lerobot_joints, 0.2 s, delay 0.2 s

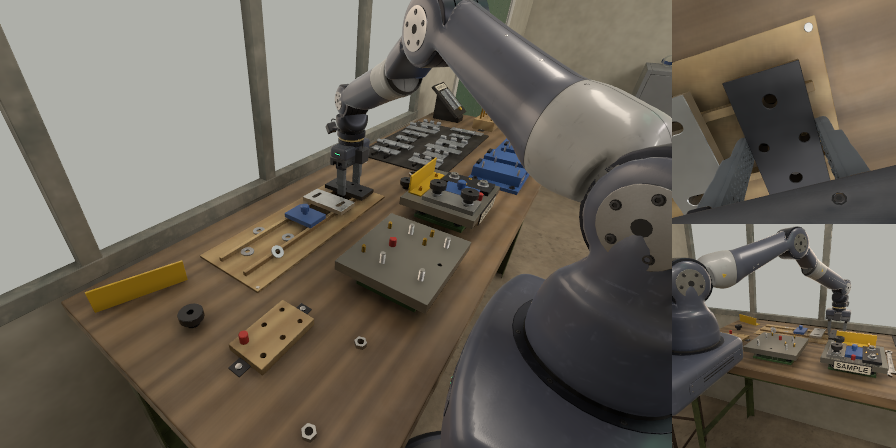R joints 33 78 36 0 67 -32, 603 -351 24, 0 0 -100, -2 -100 0, 58. Torso joints 535. Base. Camera 157 352 438, 48 -69 -54, -81 -58 2
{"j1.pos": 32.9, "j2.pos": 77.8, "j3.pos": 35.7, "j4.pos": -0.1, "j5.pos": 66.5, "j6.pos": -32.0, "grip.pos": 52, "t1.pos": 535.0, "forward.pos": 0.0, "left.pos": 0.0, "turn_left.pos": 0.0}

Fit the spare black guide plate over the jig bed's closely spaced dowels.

{"j1.pos": 33.3, "j2.pos": 64.9, "j3.pos": 52.0, "j4.pos": -0.1, "j5.pos": 63.1, "j6.pos": -32.4, "grip.pos": 43, "t1.pos": 535.2, "forward.pos": 0.0, "left.pos": 0.0, "turn_left.pos": 0.0}
